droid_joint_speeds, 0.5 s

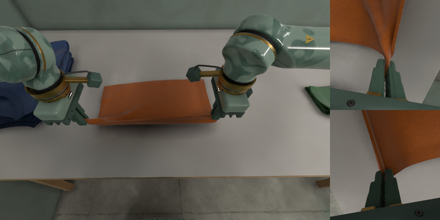R joints 109 41 -93 125 -124 105 139, 436 -142 879, 4 1 -100, 100 1 4, 3. L joints 98 59 -82 132 124 -114 21, 419 225 879, 5 -1 -100, -100 -1 -5, 4. Torso joints 205. Base. Head 0 54. Camera 200 0 1227, 58 0 -81, 0 -100 0

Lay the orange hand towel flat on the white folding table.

[-0.23, 0.04, -0.07, 0.27, -0.11, -0.06, 0.26, 0.98, -0.23, 0.10, -0.11, 0.27, -0.22, 0.13, 0.11, 0.98, 0.000, 0.000, 0.000, 0.000, 0.00, 0.00]
